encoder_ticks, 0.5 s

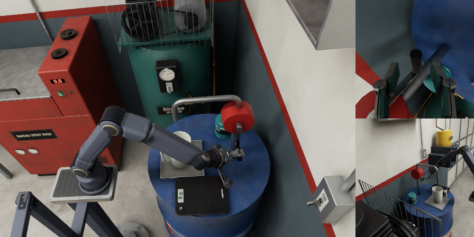R joints 9 32 -1 98 -108 -36 14, 678 30 189, 59 46 -66, -75 0 -66, 50. Camera 535 -539 1073, -6 66 -75, 100 -1 -9
2153,2409,2040,3165,816,1639,2206,50

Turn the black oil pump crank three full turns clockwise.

2140,2442,2047,3141,830,1660,2203,50
